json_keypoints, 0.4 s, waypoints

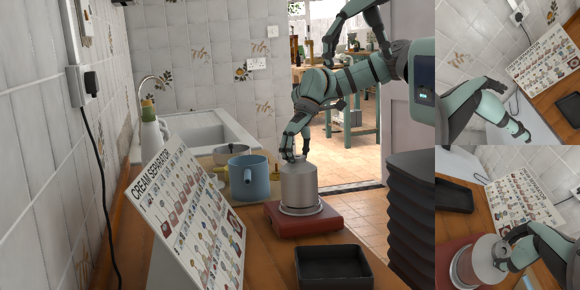R 441 -8 186, 0 0 -100, 90 43 0, 33, tips 13 16 104, 20 61 105, 6 61 105. L 444 381 450, 0 0 -100, -100 0 0, 81, tips 13 10 103, 18 -89 104, 3 -90 105. Base. Camera 747 1065 502, -9 -97 -23, -99 12 -10
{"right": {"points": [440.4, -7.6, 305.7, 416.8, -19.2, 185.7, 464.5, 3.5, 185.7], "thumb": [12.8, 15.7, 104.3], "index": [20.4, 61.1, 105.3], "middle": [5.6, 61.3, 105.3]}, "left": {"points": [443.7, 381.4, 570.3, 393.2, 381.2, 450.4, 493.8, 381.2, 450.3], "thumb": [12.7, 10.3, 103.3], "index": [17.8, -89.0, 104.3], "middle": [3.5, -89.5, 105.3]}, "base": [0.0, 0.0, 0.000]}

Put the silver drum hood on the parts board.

{"right": {"points": [439.8, -7.2, 376.1, 422.9, -15.4, 256.1, 457.1, 0.8, 256.1], "thumb": [14.7, 37.2, 99.1], "index": [19.1, 50.5, 103.0], "middle": [5.4, 49.6, 101.3]}, "left": {"points": [443.3, 381.3, 570.4, 392.9, 381.2, 450.5, 493.5, 381.2, 450.4]}, "base": [0.1, 0.0, 0.000]}
